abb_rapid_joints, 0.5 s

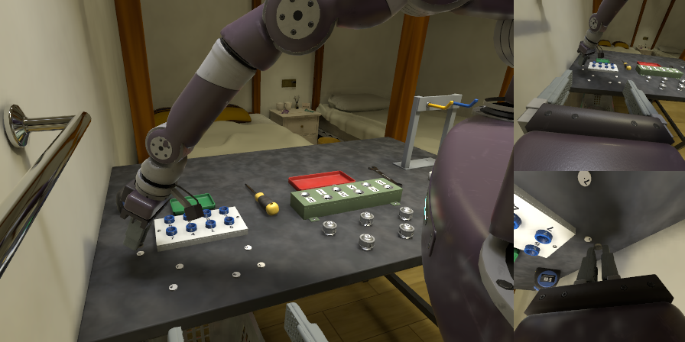R joints -21 68 28 44 1 15 -2, 623 24 56, 40 16 -90, -36 93 0, 14. L joints 78 36 82 88 -112 -75 151, 264 182 178, 79 -61 -7, -62 -78 -8, 94. Torso joints 807. Camera 151 339 411, 49 -79 -38, -85 -53 0
T_ROB_R: MoveAbsJ [-20.5,67.5,27.8,44.1,1.2,14.9,-2.0], vmax, fine, tool0;
T_ROB_R: g_MoveTo 13.6;
T_ROB_L: MoveAbsJ [77.9,36.1,81.5,88.2,-112.1,-75.4,151.2], vmax, fine, tool0;
T_ROB_L: g_MoveTo 94.0;
Set_torso [806.5];

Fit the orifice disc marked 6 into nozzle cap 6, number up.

T_ROB_R: MoveAbsJ [-11.0,51.2,37.8,60.1,0.9,10.5,-1.3], vmax, fine, tool0;
T_ROB_R: g_MoveTo 0.0;
T_ROB_L: MoveAbsJ [77.9,36.0,81.5,88.2,-112.0,-75.4,151.2], vmax, fine, tool0;
